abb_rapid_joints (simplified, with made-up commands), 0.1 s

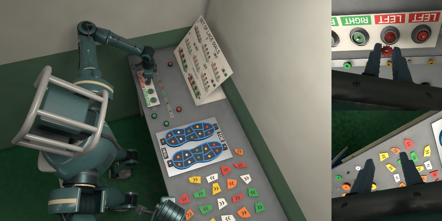R joints 129 63 -97 115 -62 107 -124, 350 -270 311, 0 0 -100, 0 100 0, 44. L joints 61 105 -75 120 89 -75 16, 283 470 70, 0 0 -100, 1 100 0, 19. Torso joints 410. Base. Camera 317 -295 1156, 4 45 -89, 100 -4 3
T_ROB_R: MoveAbsJ [128.8,62.8,-97.0,115.4,-61.6,106.8,-124.1], v10, fine, tool0;
T_ROB_R: g_MoveTo 44.1;
T_ROB_L: MoveAbsJ [60.9,104.6,-75.3,120.3,89.1,-74.8,16.3], v10, fine, tool0;
T_ROB_L: g_MoveTo 19.3;
Set_torso [409.5];
Set_base [0.0,0.0,0.0];

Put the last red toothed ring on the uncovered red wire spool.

T_ROB_L: MoveAbsJ [60.7,105.3,-75.6,119.9,89.2,-74.3,15.3], v60, fine, tool0;
T_ROB_L: g_MoveTo 15.3;
